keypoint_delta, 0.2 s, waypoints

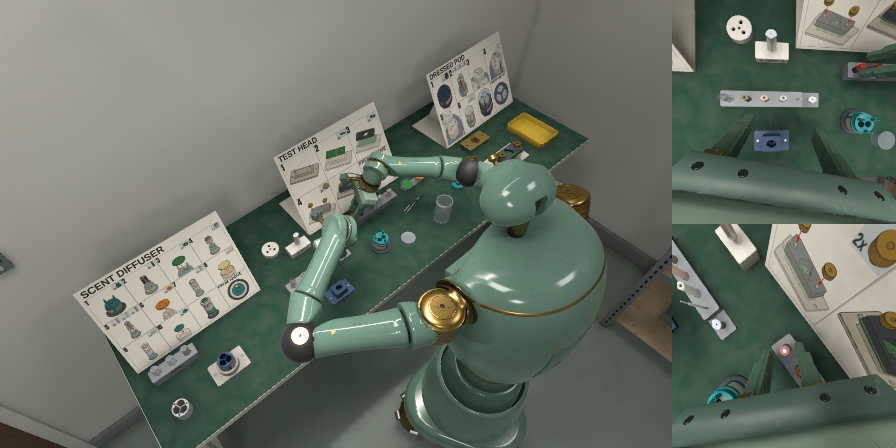R -4 1174 945, -37 92 -11, -25 1 97, 30. L -75 1087 726, -16 94 31, 89 0 45, 80. Base. Camera 2090, -4 79 61, 100 6 0

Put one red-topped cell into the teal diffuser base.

R499509500493500523505499476 L499500500503499500502500501 B500500500
